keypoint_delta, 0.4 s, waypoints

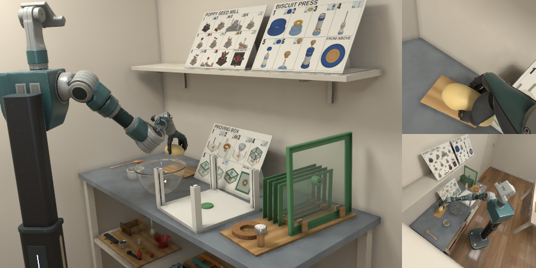R -167 579 2109, -14 98 15, 72 0 70, 42, tips 16 14 125, 20 71 125, 4 70 125, -13 67 122, -28 68 110. Base. Camera 710, -1 23 97, 100 5 0

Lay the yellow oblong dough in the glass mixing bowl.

R479450415512500502485500487t499504500i500498500m500498499r500498500l500498500
